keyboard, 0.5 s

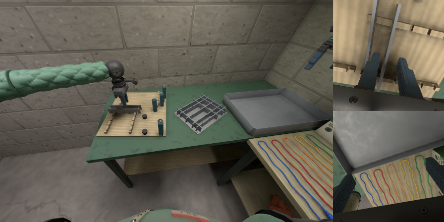R 694 209 503, 0 100 0, 100 0 3, 110. L -253 447 540, 0 100 0, -1 0 -100, 28. Base. Head -2 43. Camera 560, 0 69 72, 100 0 0

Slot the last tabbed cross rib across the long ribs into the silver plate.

L> a2 f11
